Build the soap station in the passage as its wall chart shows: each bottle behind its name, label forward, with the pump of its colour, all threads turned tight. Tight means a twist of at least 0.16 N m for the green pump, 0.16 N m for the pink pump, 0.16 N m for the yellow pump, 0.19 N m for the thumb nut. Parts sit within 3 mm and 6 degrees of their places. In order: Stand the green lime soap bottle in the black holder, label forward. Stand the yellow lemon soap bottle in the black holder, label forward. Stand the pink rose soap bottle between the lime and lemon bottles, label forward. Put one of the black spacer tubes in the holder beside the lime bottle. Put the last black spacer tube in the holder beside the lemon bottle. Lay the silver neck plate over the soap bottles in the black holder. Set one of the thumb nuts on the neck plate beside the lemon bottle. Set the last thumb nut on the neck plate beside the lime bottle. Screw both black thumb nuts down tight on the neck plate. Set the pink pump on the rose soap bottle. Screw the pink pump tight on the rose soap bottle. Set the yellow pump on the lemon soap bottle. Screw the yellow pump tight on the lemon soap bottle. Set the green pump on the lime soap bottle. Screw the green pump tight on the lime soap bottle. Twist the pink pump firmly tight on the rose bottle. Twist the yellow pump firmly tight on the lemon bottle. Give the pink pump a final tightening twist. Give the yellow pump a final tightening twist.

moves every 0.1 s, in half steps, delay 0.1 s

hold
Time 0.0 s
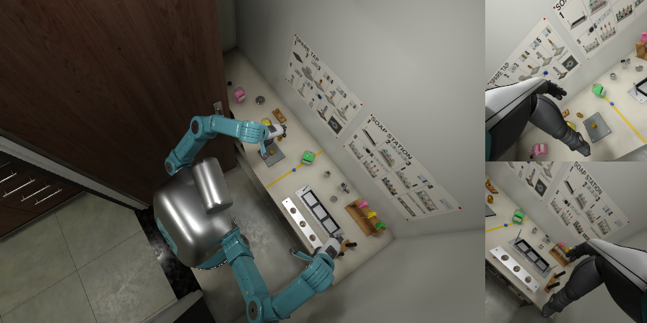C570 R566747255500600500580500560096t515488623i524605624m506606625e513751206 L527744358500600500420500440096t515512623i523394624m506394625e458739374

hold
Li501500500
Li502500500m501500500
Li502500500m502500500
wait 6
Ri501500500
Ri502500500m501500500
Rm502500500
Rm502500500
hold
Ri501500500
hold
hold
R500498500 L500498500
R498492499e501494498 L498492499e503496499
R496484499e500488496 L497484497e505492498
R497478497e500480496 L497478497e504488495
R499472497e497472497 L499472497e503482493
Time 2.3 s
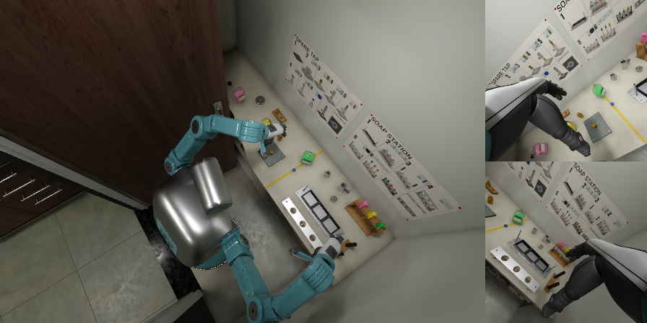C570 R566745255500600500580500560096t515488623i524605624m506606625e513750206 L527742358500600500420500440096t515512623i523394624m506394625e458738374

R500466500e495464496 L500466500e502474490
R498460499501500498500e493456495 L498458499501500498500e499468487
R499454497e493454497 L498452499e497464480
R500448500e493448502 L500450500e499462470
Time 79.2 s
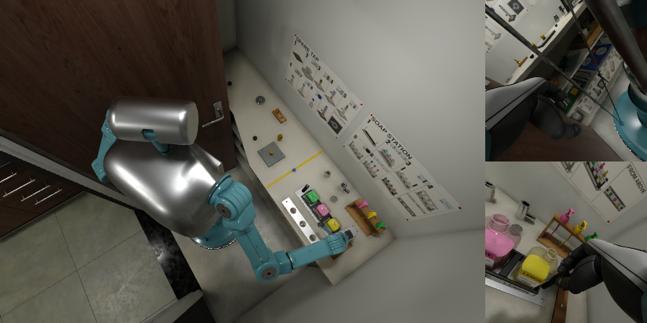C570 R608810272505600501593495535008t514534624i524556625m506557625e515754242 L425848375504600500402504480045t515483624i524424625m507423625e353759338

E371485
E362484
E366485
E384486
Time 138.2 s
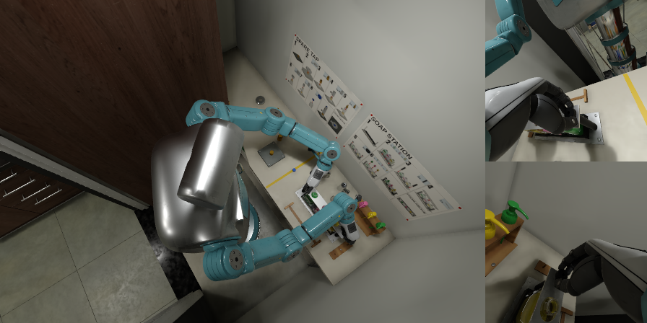C570 R608800272501600497535497406017t516530624i524562625m506563625e536754258 L573800328498600496549504587017t516469624i524437625m506437625e527738379

Rt501510497
Ri499494498 L497500497501500502500
Rt500509498m500497499
R499500498 Lt498486496
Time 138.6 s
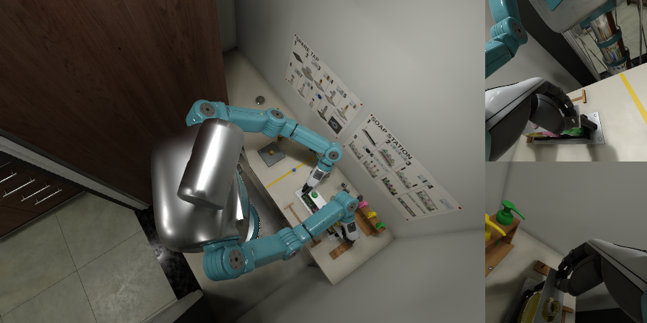C570 R608800272501600496533496406017t516530624i524562626m506563625e536753259 L573800328498600497551504586017t516469624i524437625m506437625e528737377

Rt500505499i499497499m500499499 Lt499492498i499503499m500503499
R499500498501498502500t500501500i499500500m500499500 L499500498500498500500t500499500i500501500m500501500
R499500498500492500500t500499500i500501500m500501500 L499500498500492500500t501501500i500499500m500499500
R499500498500484500500t500499500i500502500m500502500 L498500499500484500500t500501500i500498500m500498500
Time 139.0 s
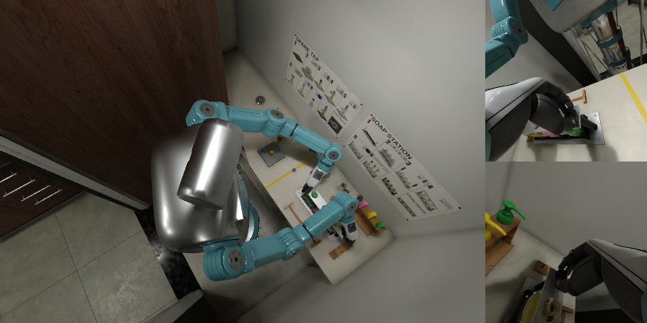C570 R608800271501600496534496406019t516529625i524563626m506563625e536753259 L573800327498600497550504586019t516470624i524437625m506437625e528737377

R499500498502464499500t500498500i500502500m500503500 L498500499500464500500t500501500i500497500m500497500
R500500500502432499500t500498499i500503500m500503500 L500502500502432499500t500501500i500497500
R500500500500408500500t500498499e467536403 L498502501501410502500t500501499i500499500m500498500
R498500499500400500500 L496500501498402501500
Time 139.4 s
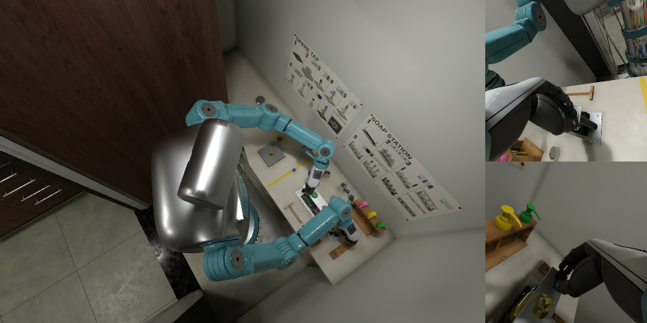C570 R608800271502600497566497425024t516526624i524566626m506566625e532759251 L573800327500600498516502599024t516473625i524434625m506434625e523741386

R498500499500402500500t499500500i500502500m500501500 L498500501498402501500t500501500
R500500500500404500500m500501500 L498500499498404501500i500499500m500499500e448528538
R501500502502404499500 L497500497500406500500
R500500500502402501500m500501500 L499500498500404500500
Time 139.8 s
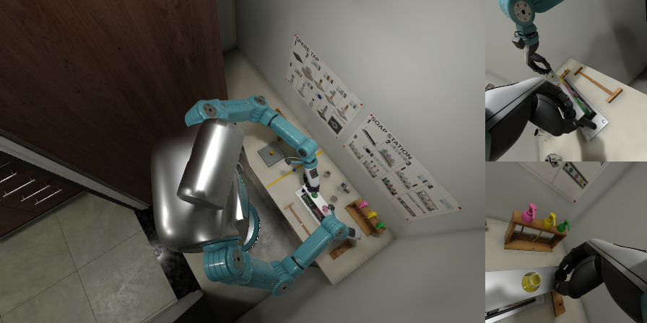C570 R608800271503600498599496487026t516526624i524568626m506567625e527761230 L573800327501600498447503585026t516474624i524433625m506433625e511747399

R500500500502400501500 L502498499499400498500t500501500
R502498499502400499500 L502498499499400498500
R502498499502404499500 L502500499500402500500
R501498498502406501500 L500502500500404500500
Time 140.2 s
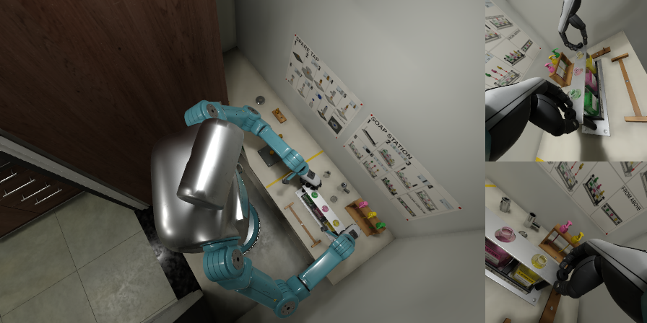C570 R608800271503600500583497556027t515526624i524568626m506568625e528753215 L573800327503600498404504529027t516474624i524433625m506432625e503758394

R503498497502408501500e548456510 L500502500502406499500
R506498498502404501500 L500502500502404501500
R504498501502402499500 L500502500502402501500
R501496504502428499500 L499502498502428501500
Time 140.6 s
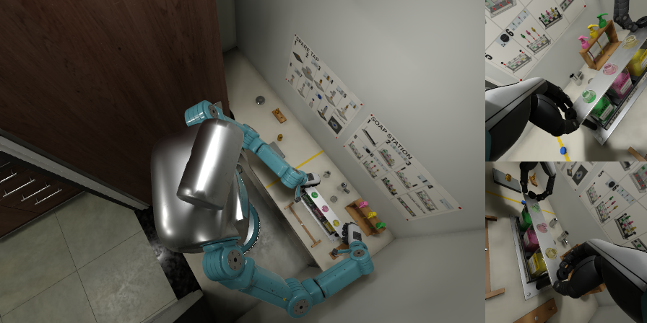C570 R608800270500600502527498596027t515526624i524568626m506568625e538744216 L573800327504600500408503460027t516475624i524433625m506432625e501765375

R499496504502468499500 L498500499502466501500
R498500501500492500500
hold
hold
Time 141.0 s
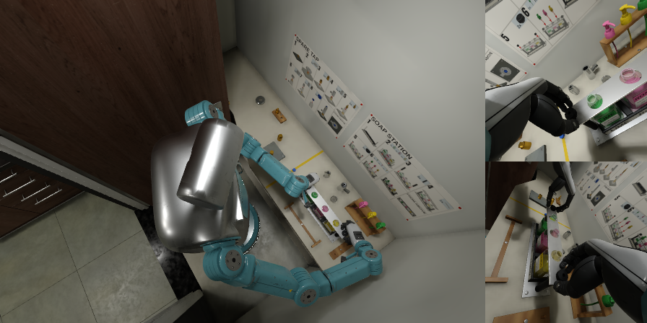C570 R608800271500600504504496600027t515526624i524568626m506568625e544740225 L573799327503600502421504439027t516475624i524433625m506432625e502766364

R504500499500502500500i500498500m500499500 L501502498500504500500t500499500m500501500
R504498499500506500500t500504500i500494500m500495500 L501500498500506500500t500495500i500503500m500505500
R502498499500514500500 L500500500500512500500
R500500500498524501500m500495500 L500500500500524500500t500495500i500503500m500504500
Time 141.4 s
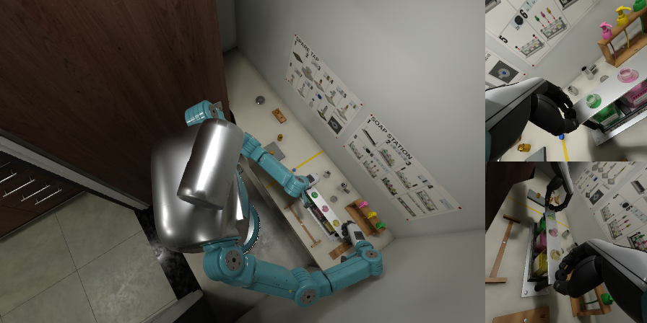C570 R609799271500600504507496600022t516528624i524565626m506565625e544740225 L573800327503600502419504442023t516472624i524434625m506435625e502766365

R499502498498552501500t500503500 L500500500500554500500t499500500m500501500e497498561
R499502498498582499500t500506499i499495499m500497499 L501500502500582500500t500492497i499502499m500504498
R498502499499592498500t501514496i498491497m500494497e447530446 L501500502500592500500t501483494i499506498m500508496
R498502501502590499500t502519494i498488496m500491496 L500500500500590500500t502476491i499509497m499511495
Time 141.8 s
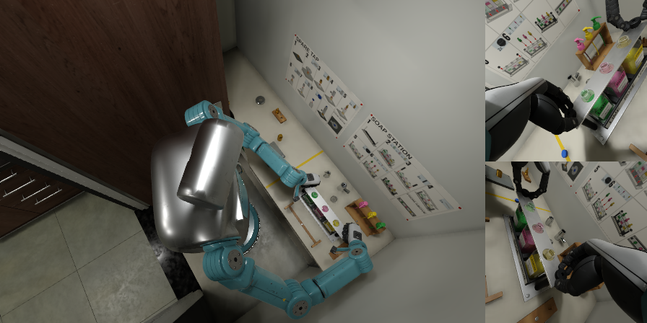C570 R608800271501600501550498587018t515530624i524563626m506563625e537744216 L573800327504600501401504483018t516470624i523436625m506436625e501765376

R500502500502592499500t503515495i498490497m500492497 L502500499498592501500t501478492
R500500500501596498500t503513496i498491497m500493497 L502500499498596501500t501478492i498509497
R501500502499598498500t503512497i498492498m500495498 L502500499498598501500m500511496
R502500501500598500500t502511497 L502500499501598502500m500510496
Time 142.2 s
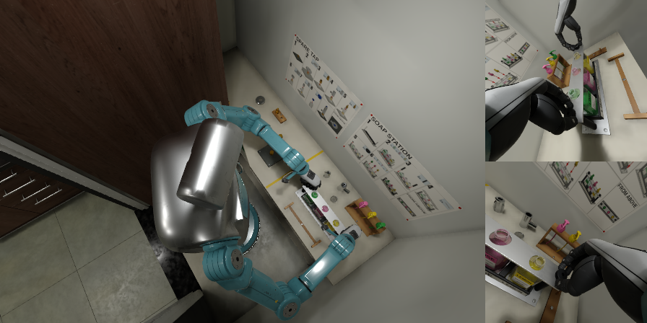C570 R608800271503600501593497536016t515531624i524563625m506562625e529751213 L573800327503600499414503550016t516468624i523437624m505437624e503758394

R502500499500598500500t502510497i499493498 L502500499499596502500t500479493i499508498
R502500499500596500500i499494498m500496498 L502500499498594501500
R502500499500596500500t503509497i499495498m500497498 L504500499498594501500t500481494m501509497
R502500499498600501500m500497499 L504500499498598501500t499482494i499507498m501508497
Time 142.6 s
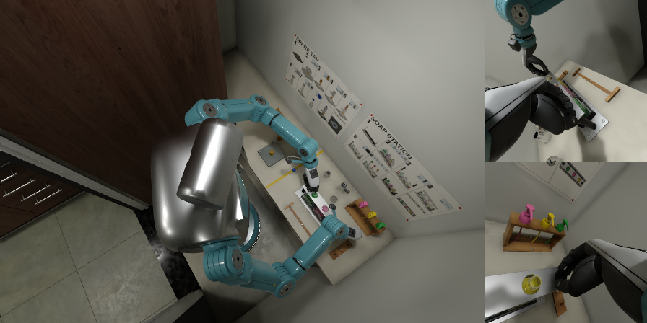C570 R608800271503600500594497466017t515530624i524562625m506562625e528759229 L573800328501600498466503594016t516468624i523437625m505438625e512746399

R502500501498602501500t503510497 L503500497500602500500t499483494
R502500501498602501500t503514496i499494498m499496498 L501500498500604500500t499484495i499506498m500507497e569458406
R502500501498590501500t503516496i499493498m499495498 L501500496500590500500t499485495
R500500500498552501500t503516495 L501498496501552502500
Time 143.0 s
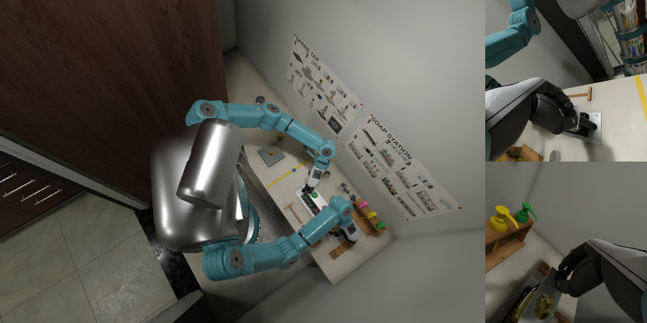C570 R608800271501600497540497408017t515530624i524561625m506561624e536754256 L573800328499600497545503589017t516469624i523437625m506437625e527737380

R500500500t504517495i498492498m500494498 L499498496501518502500
Rt504516496
R502500499500500500500t503515496m500495498
Rt503514496
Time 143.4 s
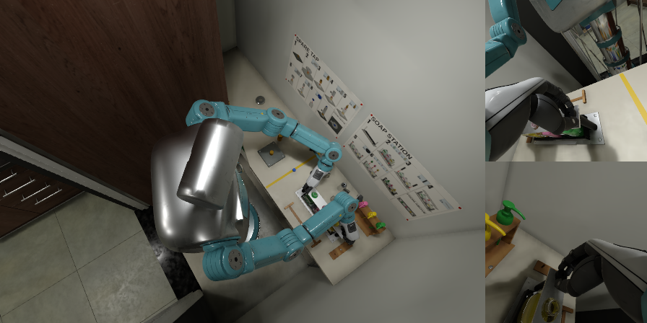C570 R608800271501600497533496406016t515530624i524562625m506561625e537753258 L573800328498600497551504586017t516469624i523437624m506437625e528736377

Rt502509498i499495499m500497499 Lt499489497i500504499m500505498
R502500499500498500500t501502500i500499500m500499500 Lt500497500i500501500m500501500
R502500499500494500500t500499500i500501500m500501500 L501500496500494500500t500501500i500499500m500499500
R502502499500486500500t500499500i500502500m500501500 L501500498500486500500t500501500i500498500m500498500
R500502500500470500500t500499500i500502500m500502500 L500500500500470500500t499501499i500497500m500497500
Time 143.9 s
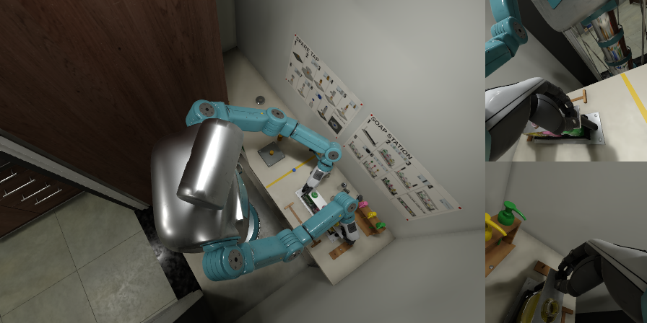C570 R608800271502600497538496408020t515528624i524563626m506563625e536754257 L573800327499600497547504588021t517472624i524436625m506436625e528737378

R499502498500438500500t501498500i500503500m500503500e478532431 L500502500502438501500
R499500498501410502500m500503500 L498502501501410502500e450524594
R498500499501402502500t500498499 L496500501500402500500i500501500
R498500499500402500500 L496500501500404500500e446520570
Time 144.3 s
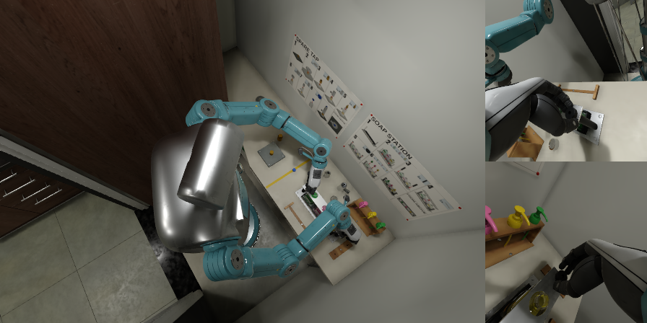C570 R609800271502600498576497436025t516526624i524566626m506566625e532759245 L574800327500600498501502600024t516472624i524434625m506434625e522740391

R498502499500404500500t500500499i500501500 L498502499498406501500t500501500m500499500
R499502498502408499500t500501501i500502500m500501500 L497502497498408499500i500499500
R500500500502408501500t500501501 L497500497500408500500i500499500
R500500500501404502500m501501500 L499498498500406500500
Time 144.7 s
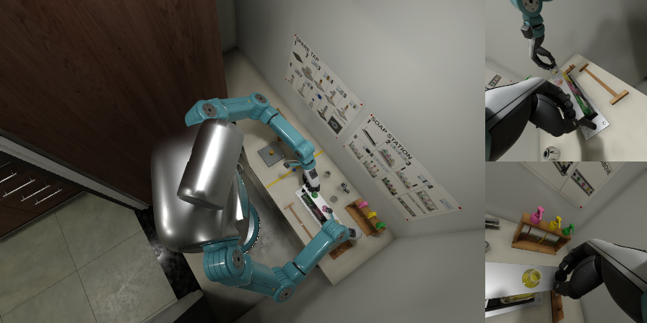C570 R608800271503600500600497508026t515526624i524568626m506567625e527757221 L573800327502600498431502572025t516473624i524434625m506433625e510747401

R502498499502404499500m501501500 L504498499499404498500t499501501i500499501m500499500
R501500498502406501500 L504500501499404498500
R501500498502408501500 L502500501500404500500i500499500
R503498497502410501500e542456502 L501500502502406499500
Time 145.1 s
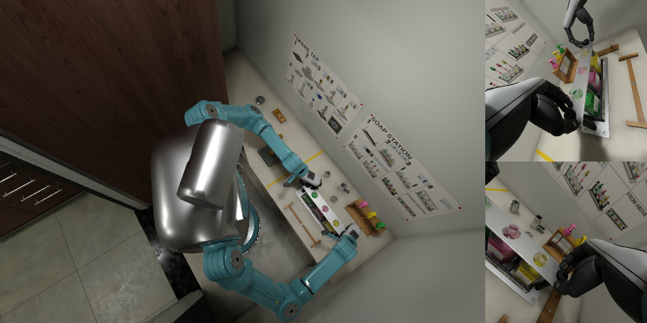C570 R608800271502600501571498570027t515526624i524568626m507568625e532748212 L573800327503600499401503511027t515474625i524433626m507432625e505758390

R505498497502410499500 L500502500502408499500i500499500
R506498498502408499500 L500502500502406501500
R501498502502412499500 L500502500502412501500
R499496504502444499500 L498502499502446501500
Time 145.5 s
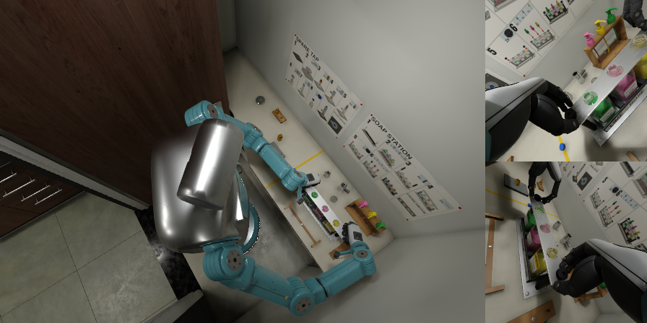C570 R608800271500600504513496599027t515526624i524568626m507568625e543741222 L573800327503600501415503447027t515474625i524432625m507432625e505763370

hold
hold
hold
R501500498498502501500t500504500i500495500m500497500 Lt500496500i500504500m500503500
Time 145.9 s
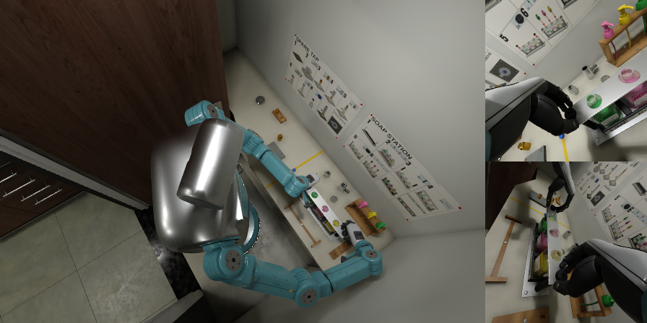C570 R608800271500600504504496600027t515526624i524568626m507568625e545740225 L573800327503600502420504440027t515474625i524432625m507432625e506763367

R501500498500506500500t500505500i500494500m500495500 L502500499500504500500t500494500i500505500m500505500
R500500500500512500500t500505500 L500498500500512500500i500505500
R500500500500524500500t500503499i500497499m500499500 L500498500500526500500t500497499i500502499m500501499
R499502498498554501500t501509497i499495498m499498498 L501500502500554500500t500492497i499503498m500503498
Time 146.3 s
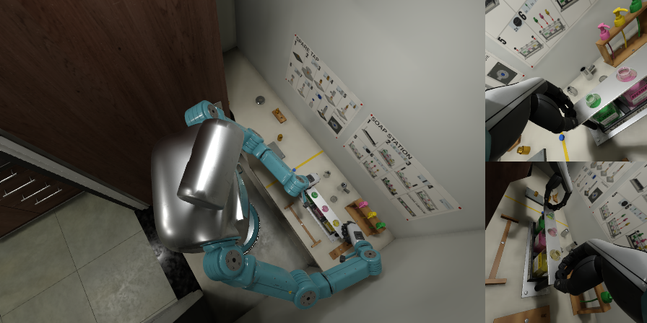C570 R608799271500600503511497599020t515529625i524564626m507564625e544741223 L573800327503600502416503445020t515470625i524436626m507435626e505763369

R498502499498582501500t501514495i499493497m499495497 L501500502500580500500t501487496i499505498m500505498e494486588
R498500499500590500500t501511497 L501500502500590500500t501485496i499506499m500506498
R500500500502588499500t502514496i498490497m500493498e458526467 L501500502500588500500t501479493i499509498m499509497
R501500502502588499500t503517495i498489497m500492497 L501498502498588501500
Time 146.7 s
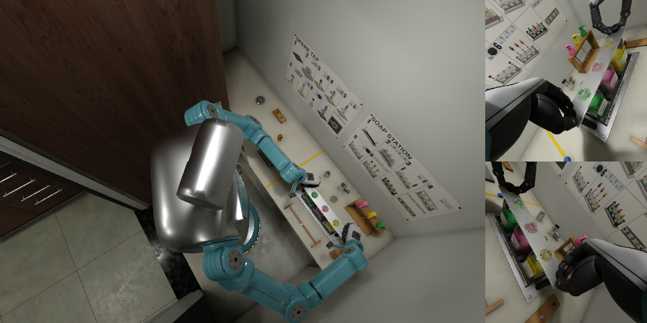C570 R608800271502600502569498573017t514532624i525563625m506564624e533746211 L573800327503600501400503507017t516469624i524437625m506436625e504760388

R501500502501590498500t503517494 L502500501498592501500i499509497
R500500500499594498500m500492497 L502500501498594501500t500483494i499508497m500508497
R502498499500594500500t503516495m500493497 L502500501498594501500t500484495i499507498m500507498
R504500499500594500500t503515495i498490497 L502500501498592501500t500485496
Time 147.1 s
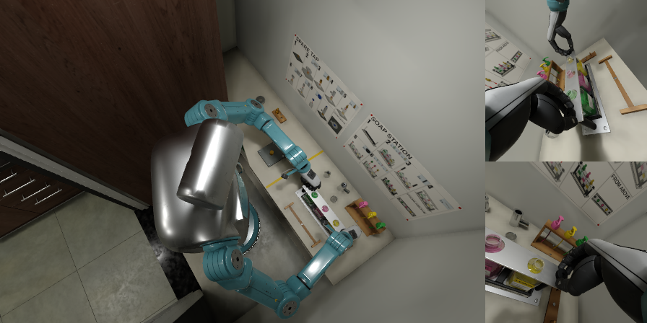C570 R608800271503600501599497514016t514532624i525563625m506563624e529755217 L573800327502600498427503569016t516469624i524438625m506437625e509749401

R502500499500594500500t503514496m500494498 L502500501500590500500t500486496i498506499m500506498
R502500499498592501500t503514496i498492498 L504500501500590500500t500487496i499505499
R504500499498594501500t503513496m500495498 L504500499501594502500t499488497m501505498
R504500499498600501500i498493498 L504500499499600502500t499490497i499505498
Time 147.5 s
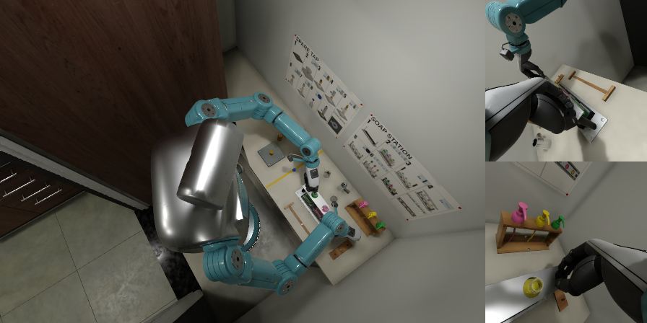C570 R608800271502600499590497456016t515531624i525562625m507563624e529759231 L573800328501600498477503597017t516469624i524437625m506436625e515742400

R502500499498602501500t503513497m500497499 L503500497498602501500t499491497m500504498
R502500499498600499500t503512497i498494498 L503500497498600501500i499504499
R500500500498568499500 L501498498500570500500
Ri499495498 L501498496500530500500t499488496i499506498m500505498
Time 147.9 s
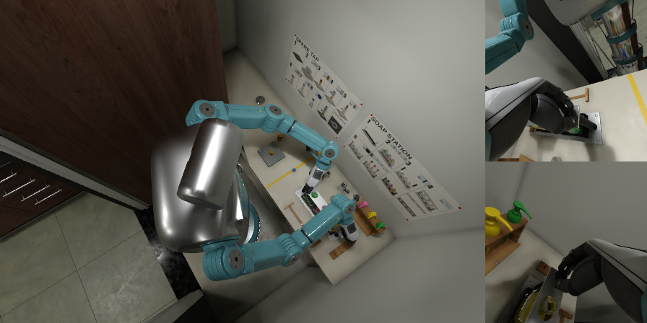C570 R608800271501600497535497406017t515530624i524562625m507563625e537753257 L573800328498600497549504587018t516469624i524437625m506436625e528736378

R499500498500504500500t503511497 Lt498486496i499507498m500506498
Rm500498499
Rt502509497i499495498 Lt499487496i499506498m500505498
Rt500504499i499498500m500499500 Lt500495498i499502499m500502499
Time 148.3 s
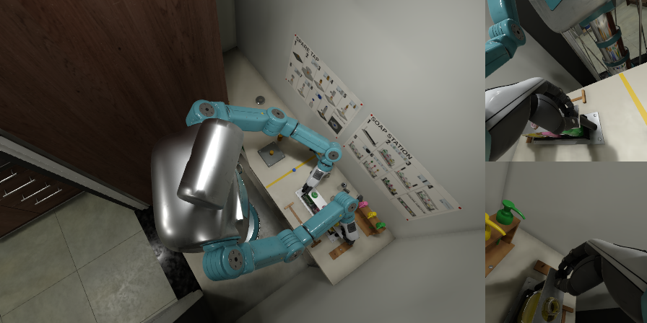C570 R608800272501600497533497406017t516530624i524563625m507563625e537753257 L573800328498600497552504586017t516469624i524438625m506437625e528736377

R501500498500496500500t500499500i500501500m500501500 L501498496500496500500t501500500i500499500m500499500
R501500498500488500500t500499500i500501500e500502484 L501500498501488502500t500501500i500499500
R501500498500480500500t500499500i500502500m500502500 L499500498501480502500t500501500i500498500m500498500
R500500500500452500500t500499500i500503500m500503500 L499500498500452500500t500502500i500498500m500497500
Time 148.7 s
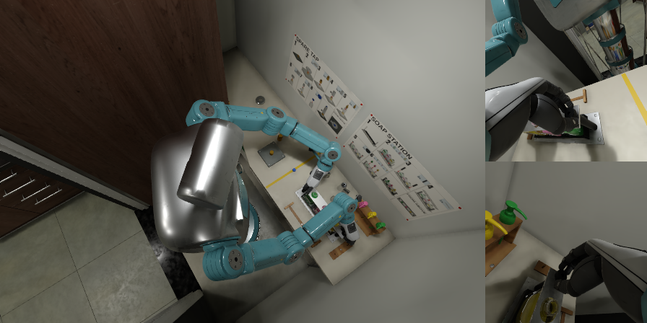C570 R608800271501600497541497409022t515527624i524564625m507564625e537754254 L573800327498600497545504589021t516471624i524436625m506435625e527736379

R500502500500420500500t500499500i500503500 L500500500500420500500i500498500m500498500e454524593
R498500499500402500500 L496500501500404500500
R498500499500400500500 L496500499500402500500t500501500i500499500
R498500499500404500500e480496400 L498500499500404500500t499501500i500499500e452518556
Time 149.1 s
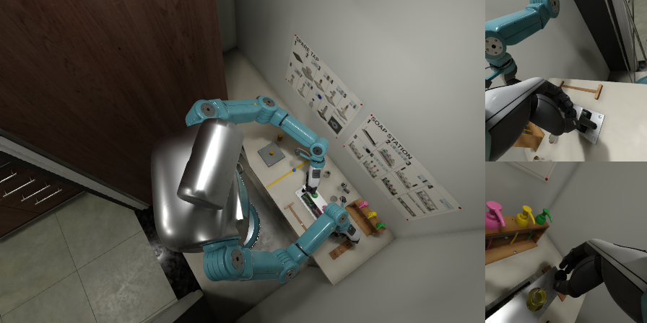C570 R608800271503600498583496444025t516526625i524567625m507566625e532759241 L573800328500600498491502600024t516473624i524434625m506433625e520740394

R500500500502410499500 L498500499498410501500i500499500m500499500
R500500500502412501500 L498500499498412501500t499501500i500499500
R500500500502408501500m500501500 L499500498500408500500
R500498500502404499500i500501500 L502498499499404498500
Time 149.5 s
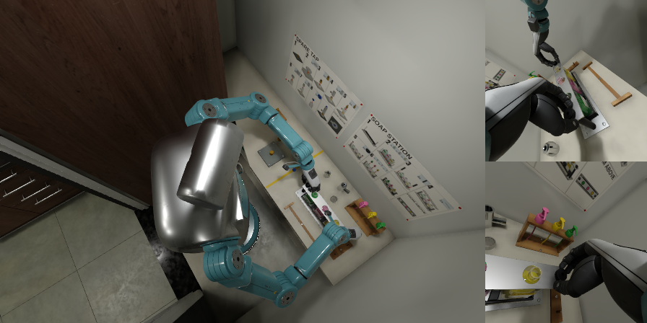C570 R608800271503600499600497508025t516526624i524567625m507566625e528757221 L572800327501600498431502572026t516474624i524433625m506432625e511745402

R500498500502406499500m500501501 L504498499499406498500
R500500500502408501500 L502500499499408498500
R502500499502412501500 L502502499502410499500
R504498499502414499500 L502502499502412499500
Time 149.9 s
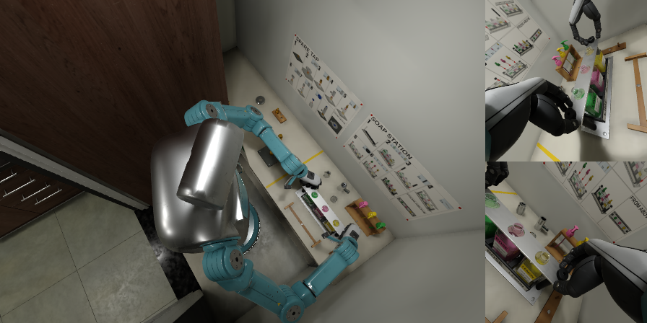C570 R608800271502600501572498569027t516526624i524568625m507568626e532748211 L573800327503600499401503512027t515474624i524433625m506432625e505756393

R504498499502412499500 L500502500502412499500
R504498501500406500500 L500502500502406501500
R503496503502420499500 L498502501502420501500e515506414
R501496504502458499500 L498500499502458501500
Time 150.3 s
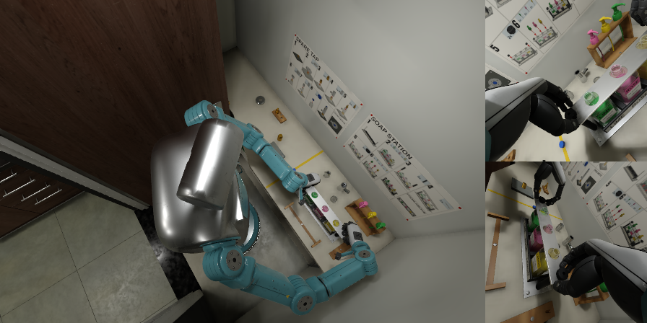C570 R608800271500600504509496599027t516526624i524568625m507568626e544740223 L573800327503600501417503444027t515474624i524433625m506432625e506763370

R498500501
hold
hold
R502502499500502500500t499505500i500495500m500494500 L502502499500502500500t500495500i500504500m500504500
